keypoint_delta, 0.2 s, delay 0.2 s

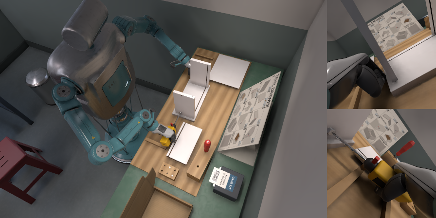R -84 1143 489, 15 97 -17, 88 -21 -42, 0, tips 18 37 121, 21 47 116, 5 38 100. L 95 1143 894, 17 92 -36, -88 30 35, 0, tips 21 -44 80, 17 -48 125, 6 -44 74. Base. Camera 1172, -9 85 52, 99 11 0

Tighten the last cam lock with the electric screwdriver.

R501500503500499500500499500t505527486i498486492m499490484 L498500497500500499500500499t500500500i500500500m500500500 B500500500
